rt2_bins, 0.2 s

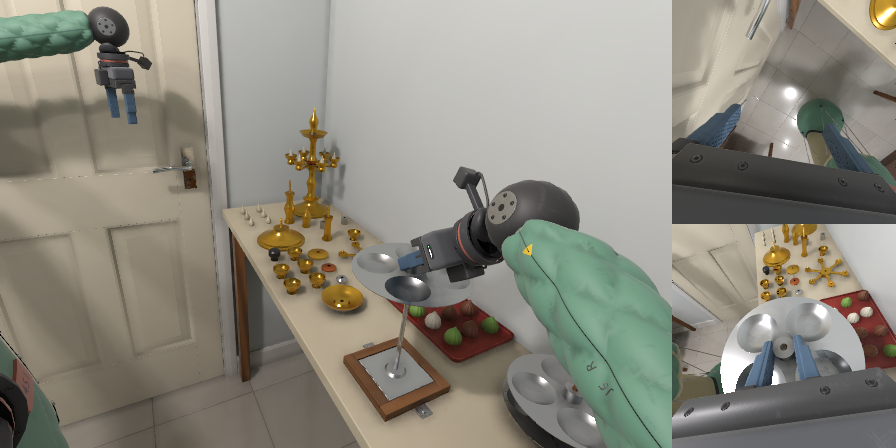R 621 -295 247, 24 73 -64, 95 -32 0, 26. L 512 557 358, 0 0 -100, 0 -100 0, 110. Base. Camera 161 -530 521, 69 60 -40, 68 -73 6

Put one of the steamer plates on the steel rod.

0 128 128 126 128 128 128 254 128 128 128 128 128 128 0 128 128 128
